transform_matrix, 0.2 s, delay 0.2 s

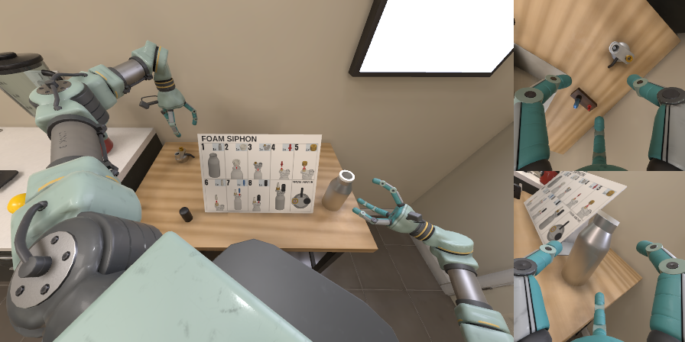R 577 -89 923, 19 98 0, 98 -19 0, 119, tips 0 -68 146, 58 34 147, -58 34 147. L 439 637 1035, 0 -1 -100, -13 99 -1, 91, tips 0 54 147, 46 -27 146, -46 -27 146. Base. Head 33 47. Camera 92 45 1425, 57 37 -73, 54 -84 0
right matrix: -0.001 0.983 0.186 0.577 0.002 -0.186 0.983 -0.089 1.000 0.002 -0.002 0.923; gripper: 0.119; thumb: 0.000 -0.068 0.146; index: 0.058 0.034 0.147; middle: -0.058 0.034 0.147
left matrix: -0.992 -0.128 -0.002 0.439 -0.128 0.992 -0.013 0.637 0.003 -0.012 -1.000 1.035; gripper: 0.091; thumb: 0.000 0.054 0.147; index: 0.046 -0.027 0.146; middle: -0.046 -0.027 0.146
base: 0.000 0.000 0.000
head: 0.571 0.820

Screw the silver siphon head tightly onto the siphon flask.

right matrix: -0.001 0.983 0.185 0.577 0.002 -0.185 0.983 -0.089 1.000 0.002 -0.002 0.923; index: 0.059 0.034 0.147; middle: -0.059 0.034 0.147
left matrix: -0.866 -0.500 0.005 0.425 -0.500 0.866 -0.005 0.707 -0.002 -0.007 -1.000 0.941; thumb: 0.000 0.053 0.147
